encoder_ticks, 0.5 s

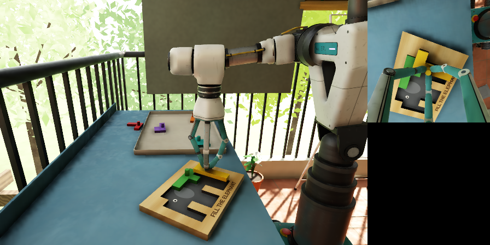R joints 89 11 -84 99 -98 95 125, 429 113 54, -1 0 -100, -79 61 1, 9, tips 0 -12 199, 9 5 199, -9 5 199. Torso joints 231. Base. Camera 465 691 386, 5 -94 -33, -100 -5 0
3065,2170,1090,3173,929,3133,3468,9,0,-12,199,9,5,199,-9,5,199,231,0,0,2048

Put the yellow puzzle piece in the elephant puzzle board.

3058,2165,1082,3168,922,3130,3462,0,0,-2,195,-3,-3,194,3,-4,194,231,0,0,2048
